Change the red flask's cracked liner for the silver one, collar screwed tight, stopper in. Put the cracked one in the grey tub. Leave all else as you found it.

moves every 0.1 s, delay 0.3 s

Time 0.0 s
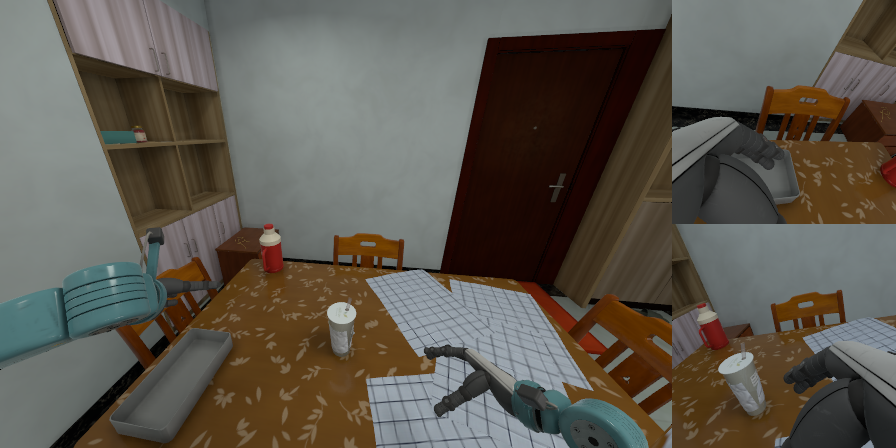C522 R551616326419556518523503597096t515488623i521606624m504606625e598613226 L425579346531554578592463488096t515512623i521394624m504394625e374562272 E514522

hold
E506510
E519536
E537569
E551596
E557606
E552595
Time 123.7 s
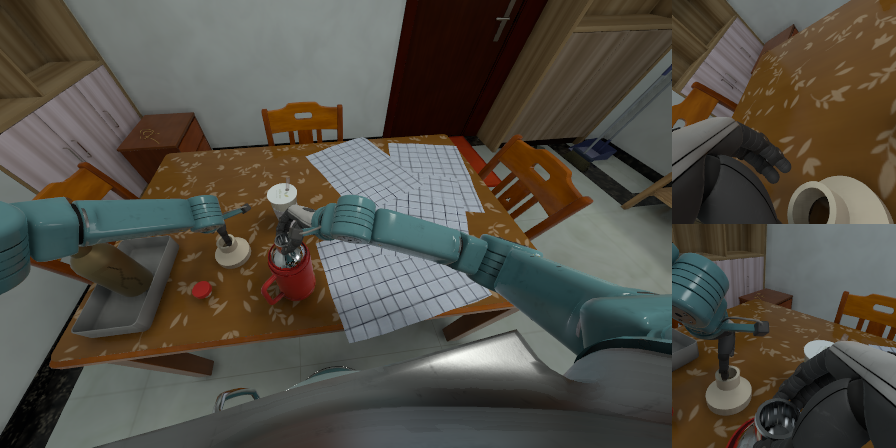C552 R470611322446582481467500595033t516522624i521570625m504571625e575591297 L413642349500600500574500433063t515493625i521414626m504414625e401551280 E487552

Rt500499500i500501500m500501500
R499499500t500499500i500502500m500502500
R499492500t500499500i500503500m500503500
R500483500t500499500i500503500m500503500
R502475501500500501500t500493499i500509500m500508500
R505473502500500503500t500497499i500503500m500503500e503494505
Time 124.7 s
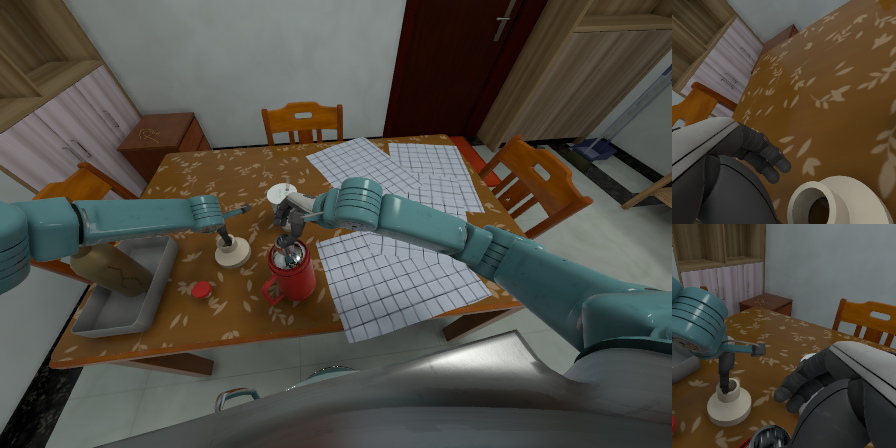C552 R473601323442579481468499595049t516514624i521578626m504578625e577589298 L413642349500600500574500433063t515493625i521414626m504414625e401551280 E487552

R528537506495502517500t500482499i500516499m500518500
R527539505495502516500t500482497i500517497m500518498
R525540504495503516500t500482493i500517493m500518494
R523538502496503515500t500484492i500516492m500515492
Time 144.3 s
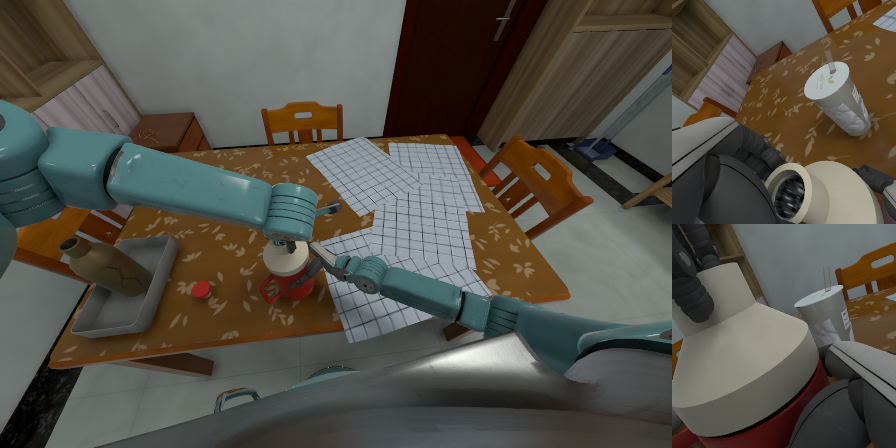C552 R470640320412541477475499597096t515492623i521610620m504610625e580605274 L469610321500600500556500417047t516484624i521421625m503423625e416530288 E487552

L500500500500530499500t501500500i499499500m500499500
L500500500500509499500t500501500i500499500
L500500500500489500500t500501500i500498500m500498500
L501500500499468500500t499501500i500498500m500498500
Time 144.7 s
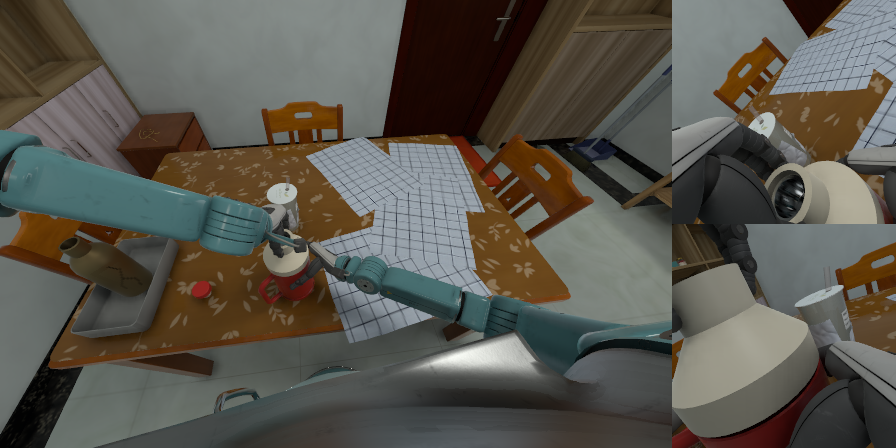C552 R470640320412541477475499597096t515492623i521610620m504610625e580605273 L469610321500600500491500400049t516485625i521420626m503422625e404525282 E487552

L501500500499453500500t500505500i500496500m500495500
L501501500500446500500t499505500i500497500m501497500
L500500500501445501500t499502500i500500499m501499500
L500500500500445501500t499499500i500502500
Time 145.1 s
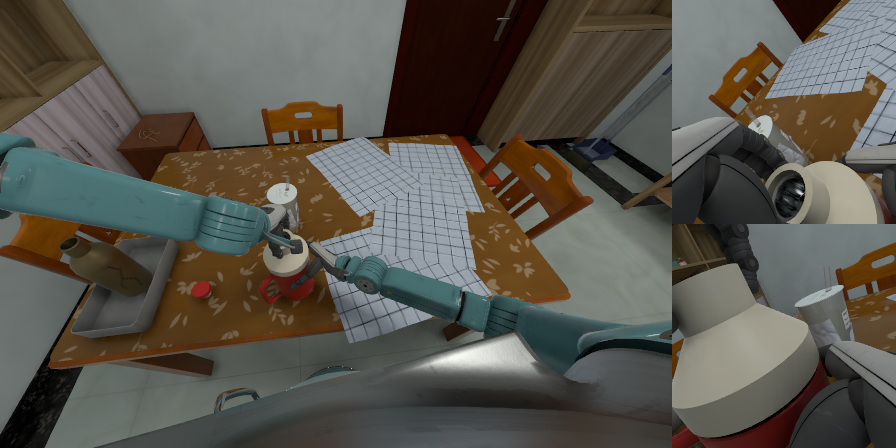C552 R470640320412541477474499597096t515492623i521610620m504610625e580605274 L469610321501600499515499401054t516487625i521418626m503420625e410528286 E487552

L500500499500447501500t499497500m500503500
L500500499500457501500t500495500i500506500m500505500
L500500500500470500500i500505500m500505500
L500500500500491500500t500496500i500505500m500504500
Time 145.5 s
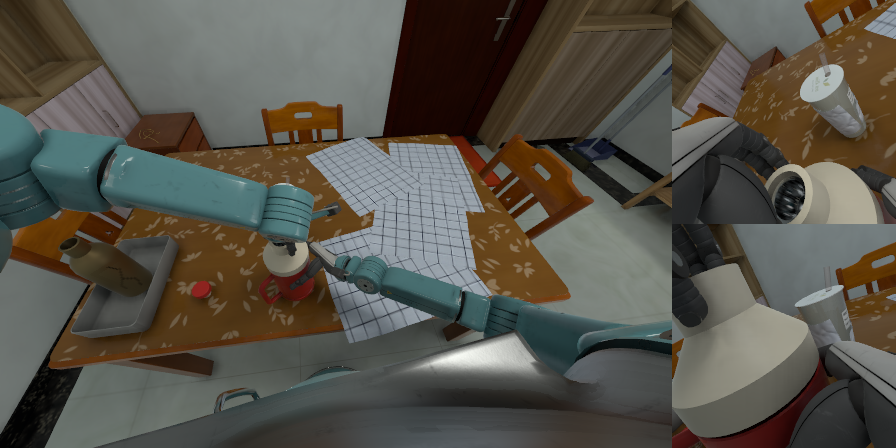C552 R470640320412541477474499597096t515492623i521610620m504609625e580605274 L469610321501600500581499442058t515490625i521417625m504418625e425536292 E487552

L500500500500512500500t501492499i500505500
L500500500500532500500t503471494i500518497m500508498
L500500501500547500500t504454485i499530492m501514496
L500500500500554500500t503455484i499531491m501515495e469479490
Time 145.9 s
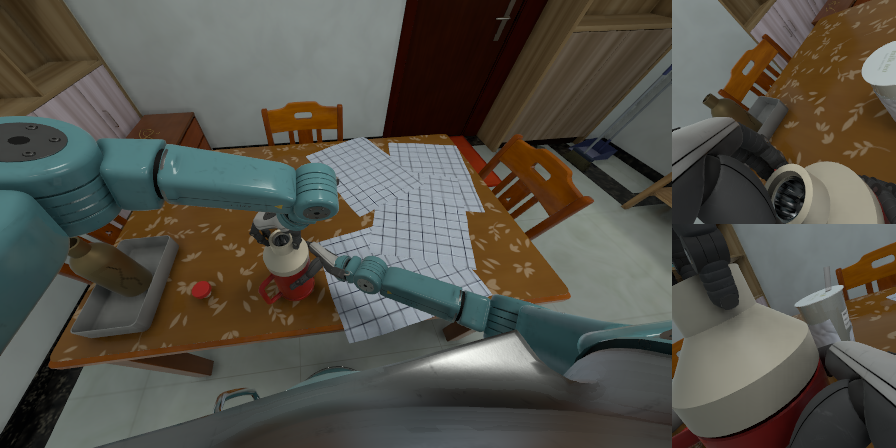C552 R470640320412541477474499597096t515492623i521610620m504610625e580605274 L469610321500600500595500469051t515487625i521421625m504422625e428538292 E487552

L500500500500554500500t502459486i499530492m501516496
L500500500500554499500t501465490i500526494m501514497
L500500500500553499500t500476495i500518497m501509498
L500500500500543500500t500491499i500506499m500503499
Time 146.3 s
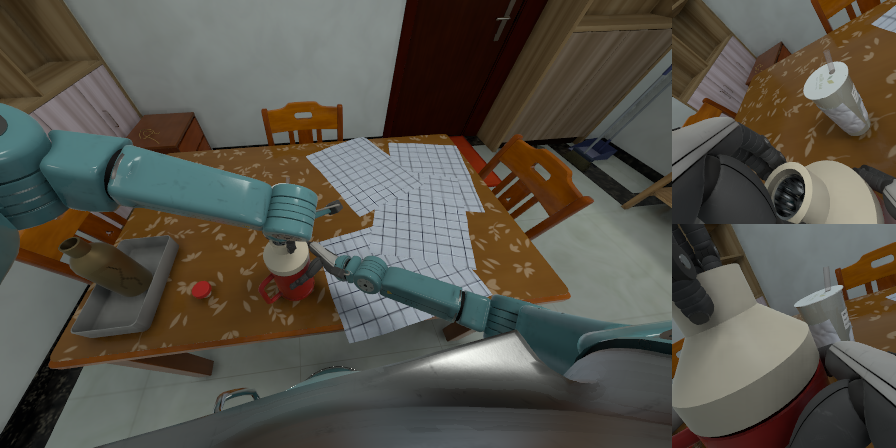C552 R470640321412541477475499597096t516492623i521610620m504609625e580605274 L469610321500600500556500417046t516483624i520421625m504423625e416530289 E487552

L501500500500531500500t501500500i499499500m500499500
L501500500500517499500t500501500i499498500m500499500
Lt500501500i500498500m500498500
L501500500500501500500t500501500i500498500m500498500
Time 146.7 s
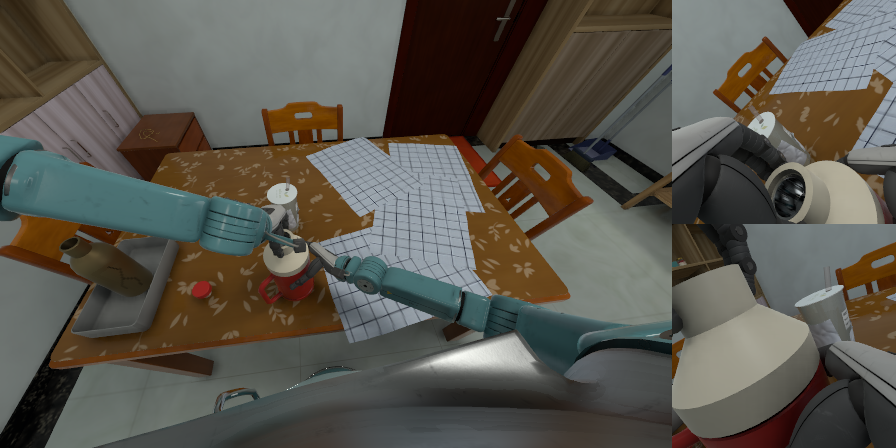C552 R470640320412541477475499597096t515492623i521610620m504609625e580605274 L469610321500600500491500400048t516485625i521421625m504423625e403526282 E487552

L501500500t499505500i500496500m500495500
Li500497500m501495500
L499500500500495500500t499502500i501499500m501498500e504498502
L499500500500488500500i501502500
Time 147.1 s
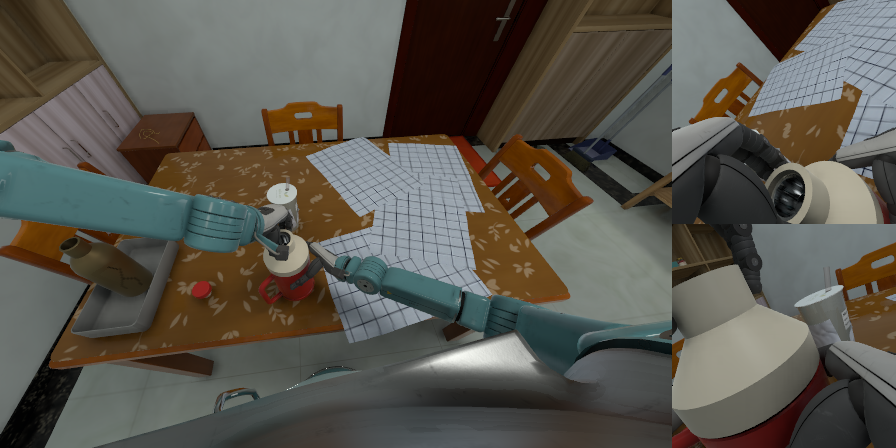C552 R470640320412541477474499597096t515492623i521610620m504609625e580605274 L469610321500600500481500402053t517487625i520418625m503420625e402526281 E487552

L500500500500475500500t499499500m500501500
L501501500500460500500
L501501500500450500500
L500500501500446500500t500499500e540512518
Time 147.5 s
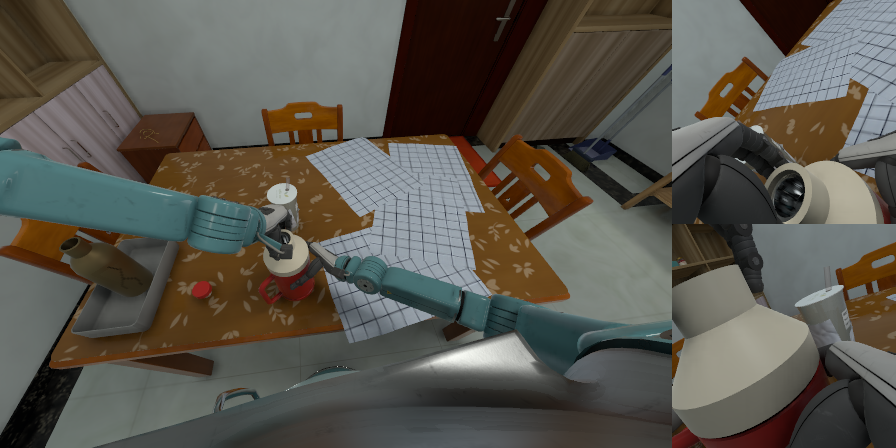C552 R470640320412541477474499597096t515492623i521610620m504609625e580605274 L469610321500600500493500400058t516490625i521417625m504417625e405527283 E487552

L500500500500445501500
L500500500500445501500
L500500499500452501500t500496500i500505500m500505500
L500500500500463500500
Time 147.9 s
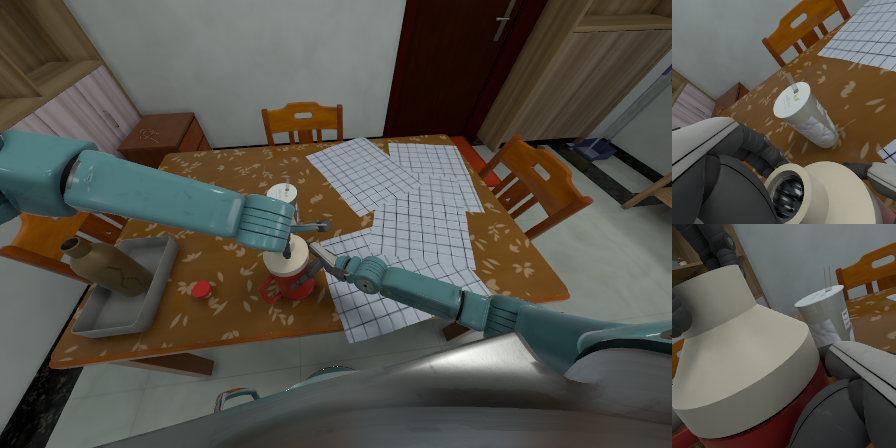C552 R470640320412541477474499597096t515492623i521610620m504609625e580605274 L469610321501600500561499421057t515489625i521417625m504417625e421533290 E487552

L500500500500481500500t500496500i500505500m500505500
L500500500500501500500t500491499i499506499m500502499
L500500500500522500500t503471494i499518497m500508498
L500500500500541500500t505454484i499530492m500514496
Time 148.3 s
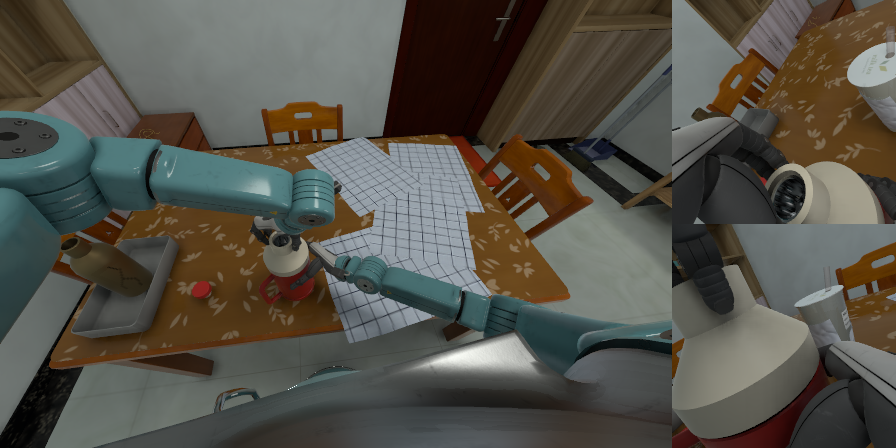C552 R470640320412541477474499597096t515492623i521610620m504610625e580605274 L469610321500600500596500471051t515487625i521420626m504421625e429538292 E487552

L499500500500551500500t504453483i499532491m501515496
L499500500500554500500t503457485m501516496
L500500500500555500500t502463488i500528493m501514496
L500500500500555500500t501470492i500523495m501511497
